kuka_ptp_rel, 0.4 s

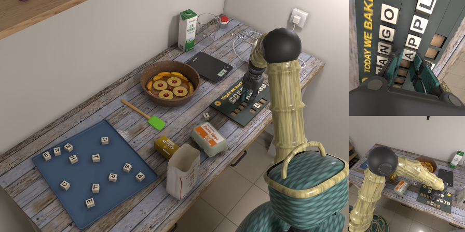R joints 154 18 -56 109 19 -43 29, 435 -736 39, 1 1 -100, -98 17 -1, 27. Torso joints 481. Base. Camera 147 506 1217, 33 -59 -74, -85 -52 4

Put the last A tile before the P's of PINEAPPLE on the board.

PTP_REL {A1 0.03, A2 -0.11, A3 0.00, A4 0.14, A5 0.03, A6 0.20, A7 0.01}
GRIP(41.9)
